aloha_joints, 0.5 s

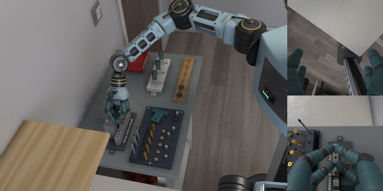R joints 89 69 -109 82 -56 48 -149, 554 -343 115, 33 47 -82, 82 -57 0, 0, tips 19 -7 130, 19 6 130, -19 8 131, -19 -8 131. L joints 151 46 -147 109 -55 75 -52, 442 260 285, 0 0 -100, 0 -100 0, 112, tips 19 66 131, 19 -66 131, -19 -66 131, -19 66 131. Torso joints 779. Base. Camera 628 460 1072, -16 -66 -73, -93 35 -11
[2.628, 0.808, -2.567, 1.899, -0.968, 1.307, -0.915, 1.00, 0.019, 0.066, 0.131, 0.019, -0.066, 0.131, -0.019, -0.066, 0.131, -0.019, 0.066, 0.131, 1.559, 1.206, -1.899, 1.437, -0.983, 0.832, -2.595, 0.00, 0.019, -0.007, 0.130, 0.019, 0.006, 0.130, -0.019, 0.008, 0.131, -0.019, -0.008, 0.131, 0.779, 0.000, 0.000, 0.000]

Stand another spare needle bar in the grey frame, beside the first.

[2.628, 0.808, -2.567, 1.899, -0.968, 1.307, -0.915, 1.00, 0.019, 0.066, 0.131, 0.019, -0.066, 0.131, -0.019, -0.066, 0.131, -0.019, 0.066, 0.131, 1.577, 1.213, -1.895, 1.446, -0.993, 0.849, -2.579, 0.17, 0.019, -0.017, 0.131, 0.019, 0.017, 0.131, -0.019, 0.017, 0.131, -0.019, -0.016, 0.131, 0.779, 0.000, 0.000, 0.000]
